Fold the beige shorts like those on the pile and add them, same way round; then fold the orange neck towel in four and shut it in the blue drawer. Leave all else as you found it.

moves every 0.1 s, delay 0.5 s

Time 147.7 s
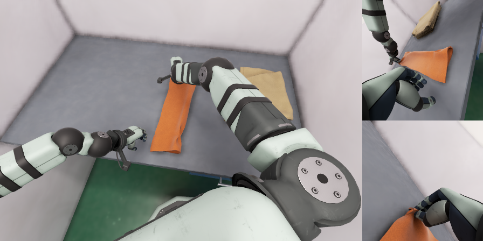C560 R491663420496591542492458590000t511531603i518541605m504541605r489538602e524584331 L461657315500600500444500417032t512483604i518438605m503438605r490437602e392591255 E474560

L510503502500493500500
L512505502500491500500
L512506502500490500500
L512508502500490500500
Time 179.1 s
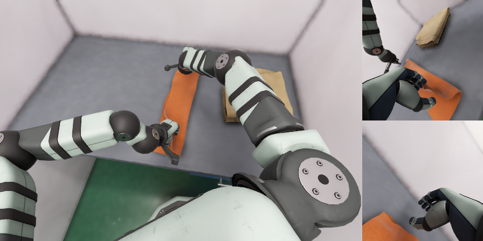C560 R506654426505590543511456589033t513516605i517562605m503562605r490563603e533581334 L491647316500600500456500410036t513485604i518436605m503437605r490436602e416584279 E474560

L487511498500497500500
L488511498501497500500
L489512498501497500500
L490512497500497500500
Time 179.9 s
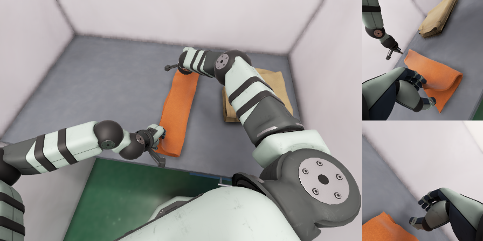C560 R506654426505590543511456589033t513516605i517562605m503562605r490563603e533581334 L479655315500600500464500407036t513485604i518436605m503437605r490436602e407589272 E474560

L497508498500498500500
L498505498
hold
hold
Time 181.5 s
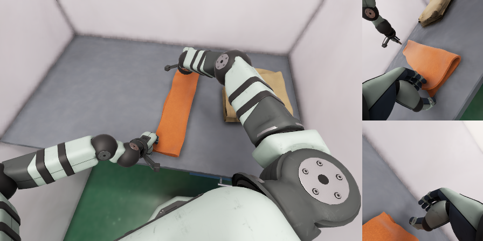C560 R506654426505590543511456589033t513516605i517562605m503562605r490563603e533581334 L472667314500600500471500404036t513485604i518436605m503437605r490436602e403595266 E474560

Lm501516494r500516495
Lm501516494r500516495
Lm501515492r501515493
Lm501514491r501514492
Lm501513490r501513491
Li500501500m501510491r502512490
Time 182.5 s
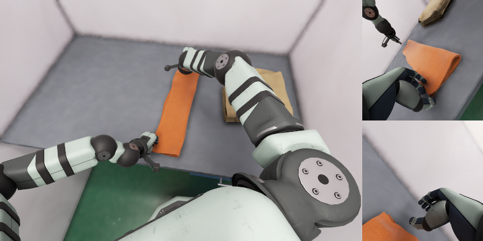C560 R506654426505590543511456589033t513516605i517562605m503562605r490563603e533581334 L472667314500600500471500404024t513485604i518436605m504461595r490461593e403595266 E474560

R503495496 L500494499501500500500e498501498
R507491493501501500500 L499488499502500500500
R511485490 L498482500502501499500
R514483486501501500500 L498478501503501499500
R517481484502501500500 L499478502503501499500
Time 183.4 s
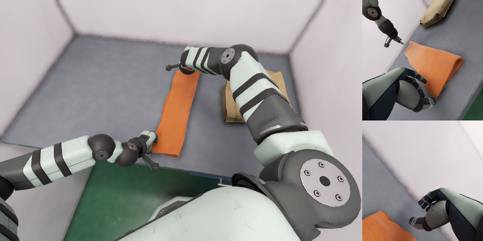C560 R509651424505590544511456589033t513516605i517562605m503562605r490563603e537576335 L472663315500600502470502405020t513485604i518437605m505468588r492470585e402594265 E474560

R522492482503503499500 L505489524503499499500e508497509
R523492483503503499500 L505490527503499499500e509498509
R523493483503503499500 L505491529504499499500
R523493482503503499500 L505494529504499499500
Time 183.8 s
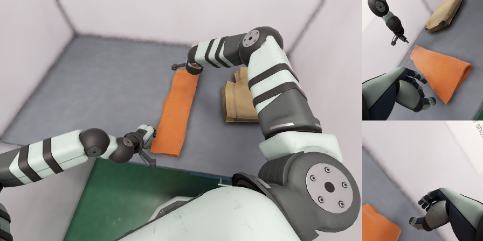C560 R517644418507588546513453587033t513516605i517562605m503562605r490563603e547566336 L472655317502600506470506405020t513485604i518437605m505468588r492470585e400589266 E474560

R523494482503503499500 L505495527503499499500
R524494483503503499500 L504496525503499499500
R524495483503504499500 L505497524503499499500
R525495482503504499500 L505498524503499499500
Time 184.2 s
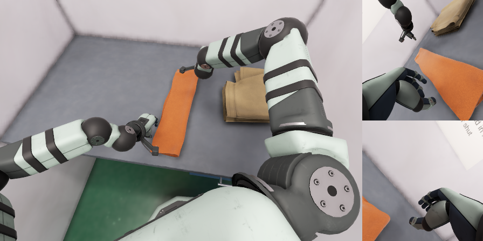C560 R526640411509587549516450585033t513516605i517562605m503562605r490563603e556562335 L473650327503599511471511405020t513485604i518437605m505468588r492470585e403588269 E474560

R525495482503503499500 L505498524503499499500e514505508
R526495482503503499500 L505498524503499499500
R526496482503503499500 L506498524
R526496482503503499500 L506497525503499499500
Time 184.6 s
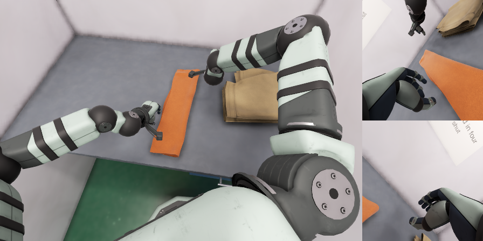C560 R536638405512584552519446582033t513516605i517562605m503562605r490563603e565559333 L475649340504599515473516405020t513485604i518437605m505468588r492470585e408587273 E474560

R527497482503503499500 L506498524503499499500
R528498482503503499500 L506499524503499499500
R527498482503503499500 L506498524
R525498484503503499500 L506498521502499500500
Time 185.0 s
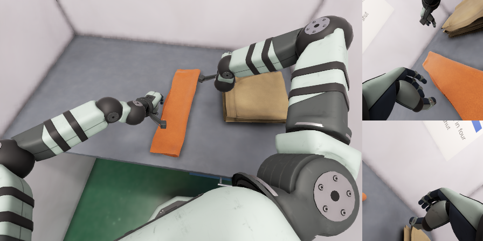C560 R547636398516582555522443579033t513516605i517562605m503562605r490563603e573558330 L478648351505598519474519405020t513485604i518437605m505468588r492470585e413588277 E474560

R522499487503503499500 L505499518502499500500
R516499490 L503499513502500499500
R510499492501501500500 L501499508
R505498495 L501499503501500500500
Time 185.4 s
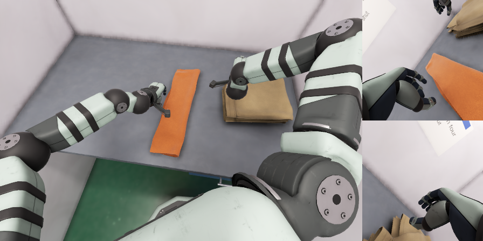C560 R559635391519579558525439575033t513516605i517562605m503562605r490563603e581557326 L480648362506597522476523406020t513485604i518437605m505468588r492470585e421588281 E474560

hold
hold
L499499498
R499499499
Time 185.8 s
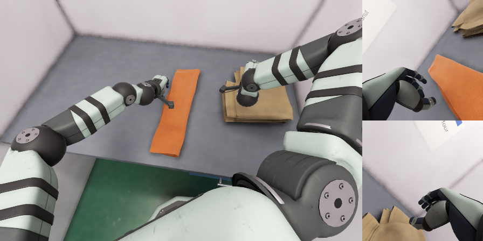C560 R568635386522577560527436572033t513516605i517562605m503562605r490563603e584555323 L482647370506597524476525406020t513485604i518437605m505468588r492470585e428587284 E474560

R498499499 L498499498
R497499499 L497499498 B500500498
R496499500 L496499498500499500500 B500500497
R495499500 L496499497 B500500496
R494499500500499499500 L495499497500499500500 B500500495
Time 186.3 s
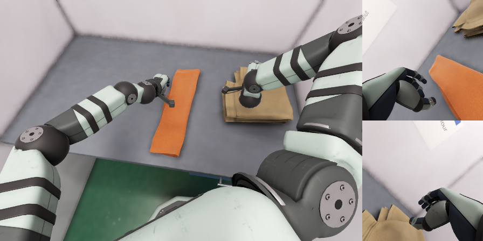C560 R570635385522577560527436572033t513516605i517562605m503562605r490563603e584554323 L483647371506597525476526406020t513485604i518437605m505468588r492470585e429587284 E474560

R493499501500498499500 L493499497500498500500 B501500494
R491498502501498500500 L492499497e495504497 B501500493
R489498502501498500500 L490499497501498500500 B501500491
R488499502500498500500 L489500496 B500500490
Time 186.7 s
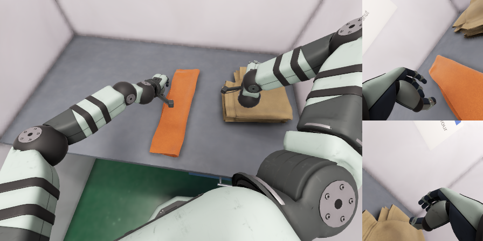C560 R569635385522577560527436572033t513516605i517562605m503562605r490563603e584555323 L482648371506597525477526406020t513485604i518437605m505468588r492470585e428587284 E474560

R488499502500498500500 L489499495500498500500 B500500489
R487499502500498500500 L488498495500497500500 B500500488
R485498502500497500500 L487498495500497500500 B501500487
R483499503500497500500 L486499495500497500500 B501500487
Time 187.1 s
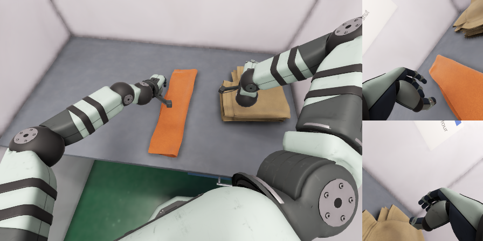C560 R566635387521576561526436572033t513516605i517562605m503562605r490563603e583555324 L479647371505597525479525406020t513485604i518437605m505468588r492470585e426588283 E474560

R482499503500497500500 L484500495500497499500 B501499486
R482499503500497500500 L484500494500497499500 B501499484
R481498503500496500500 L484499493500497500500 B501500483
R480498503500496500500 L483499492500497500500 B501500482
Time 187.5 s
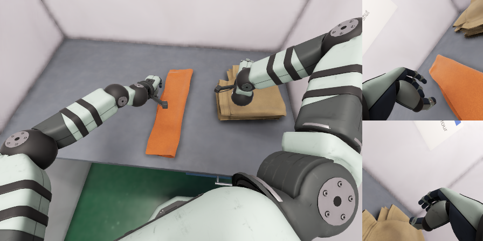C560 R561635388520576561524436573033t513516605i517562605m503562605r490563603e582557325 L475647369504597525482526405020t513485604i518437605m505468588r492470585e423588282 E474560

R478498502500496500500 L481499491500496500500e488503492 B501500482
R477499502500496500500 L480499491500496500500 B501500481
R476499503501496500500 L480499491500496500500 B501500480
R476499503501496500500 L479499491500496500500 B502500479
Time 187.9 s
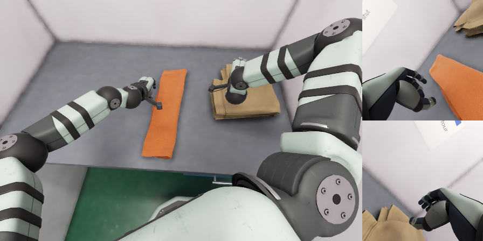C560 R554635390517577562520436574033t513516605i517562605m503562605r490563603e580558327 L469647368504597526486526404020t513485604i518437605m505468588r492470585e418588279 E474560

R475499502500496500500 L480499491500496500500 B502500479
R474499502500496500500 L479500490500496500500 B501500478
R473499501500495500500 L477500488500495500500 B501499477
R473498501500495501500 L478499487500495500500e486502488 B502499477
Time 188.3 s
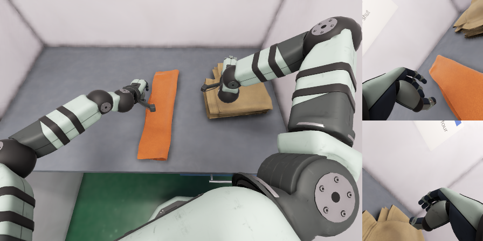C560 R545635392513577563516436575033t513516605i517562605m503562605r490563603e575558329 L461648365503597526491526404020t513485604i518437605m505468588r492470585e412588276 E474560

R472498501500495501500 L478499487500495500500e487503488 B502500476
R471499501500495500500 L477500488500495500500e488503488 B501500476
R470499500500495499500 L477499487500495500500 B501500475
R471498499500495500500 L477498485500495500500 B502499475
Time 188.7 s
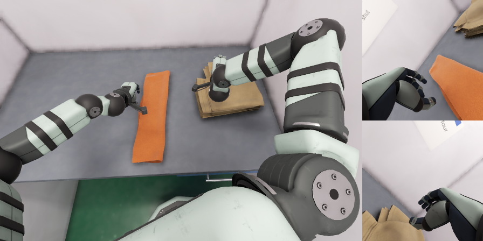C560 R535635393510577564512436576033t513516605i517562605m503562605r490563603e570560331 L453648361501597526497526403020t513485604i518437605m505468588r492470585e407588272 E474560

R471499498500495500500 L478499485500495500500 B502500475
R470499499500495500500 L477499485500495500500 B501500475
R470500498500495500500 L477500485500495500500 B501500474
R469498496501494501500 L477499483500495500500 B502499474
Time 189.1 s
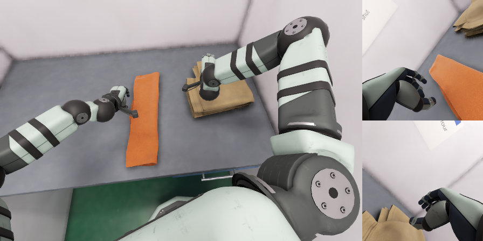C560 R523635394505577564506436576033t513516605i517562605m503562605r490563603e563561333 L443648356499597526504526403020t513485604i518437605m505468588r492470585e401588266 E474560

R470498496501494500500 L479499483500495500500e489501484 B502499474
R470499497500495500500 L479500483500495500500e489501483 B501500474
R470500496500495500500 L479500483500495500500e490501483 B501500474
R470499494500495500500 L479499482500494500500 B502500474
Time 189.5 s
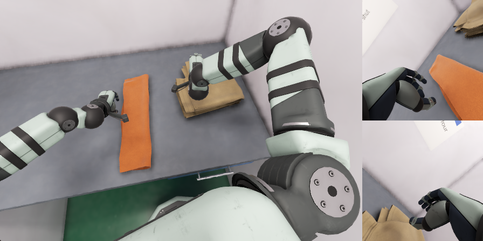C560 R510635394501577564501436577033t513516605i517562605m503562605r490563603e556562335 L434647351497597525511526404020t513485604i518437605m505468588r492470585e395587260 E474560

R470498494500495500500 L479499481500494500500 B502500474
R471499494500495500500 L480500482500495500500 B502500474
R472499494500494500500 L480500482500495500500 B501499475
R472499493500494500500 L482499482500495501500 B501499475
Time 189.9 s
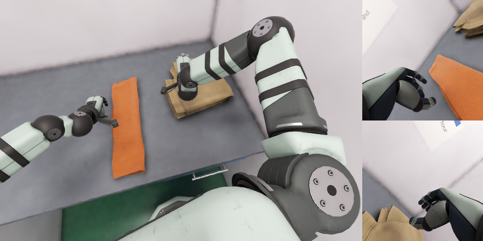C560 R498635393495576564495436576033t513516605i517562605m503562605r490563603e548562335 L425647344495597525518526405020t513485604i518437605m505468588r492470585e390586253 E474560

R473499493500495500500 L483498481500495501500 B501500475
R474499492500495501500 L483499481500495500500 B502500475
R473499492500495501500 L482500481500495500500e494501481 B502500476
R474499492500495500500 L484500482500495500500 B502500477
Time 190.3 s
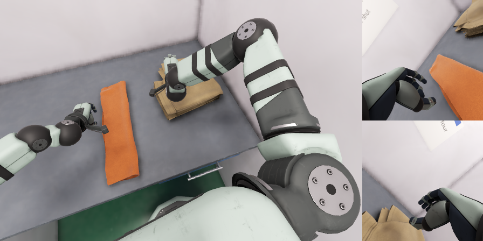C560 R485635392491576564489436576033t513516605i517562605m503562605r490563603e540563335 L416647337493597525526526407020t513485604i518437605m505468588r492470585e385586245 E474560

R476500491500496500500 L485500482500496500500 B501500477
R476499491500496500500 L486499481500496500500 B501499477
R477499491500496500500 L486499482500496500500 B501499478
R478499491500495500500 L488499483500496500500 B502500479
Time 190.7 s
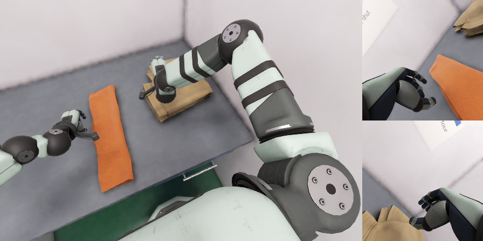C560 R473635389486577563483436575033t513516605i517562605m503562605r490563603e532563334 L408647329491597524533526409020t513485604i518437605m505468588r492470585e382584238 E474560

R479500491500495500500 L488500483500496500500 B501500480
R479499491500496500500 L488500483500496500500 B501500480
R481499491500497501500 L489499483500496500500 B501500481
R483498491500497501500 L491499484500496500500 B501500482
